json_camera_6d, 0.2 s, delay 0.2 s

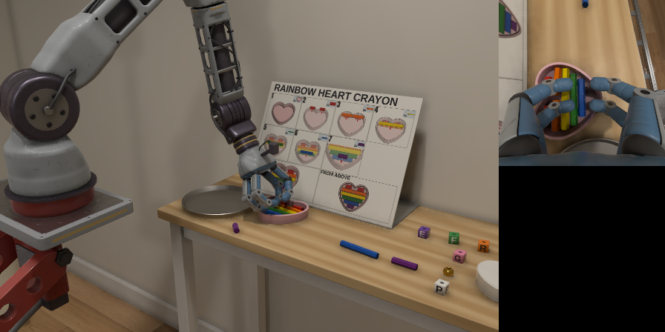R 64 96 1225, 43 90 -9, -68 26 -68, 22, tips 18 -19 130, 18 19 131, -18 19 131, -18 -19 131. Base. Camera 535, -3 -94 -33
{"arm": {"position": [0.064, 0.096, 1.225], "rotation": [0.590, -0.358, -0.724, -0.682, 0.260, -0.684], "gripper": 0.022, "thumb": [0.018, -0.019, 0.130], "index": [0.018, 0.019, 0.131], "middle": [-0.018, 0.019, 0.131], "ring": [-0.018, -0.019, 0.131]}, "base": [0.000, 0.000, 0.000]}

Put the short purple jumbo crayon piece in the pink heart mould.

{"arm": {"position": [0.064, 0.087, 1.222], "rotation": [0.590, -0.358, -0.724, -0.682, 0.260, -0.684], "gripper": 0.022, "thumb": [0.018, -0.019, 0.130], "index": [0.018, 0.019, 0.130], "middle": [-0.018, 0.018, 0.131], "ring": [-0.018, -0.018, 0.131]}, "base": [0.000, 0.000, 0.000]}
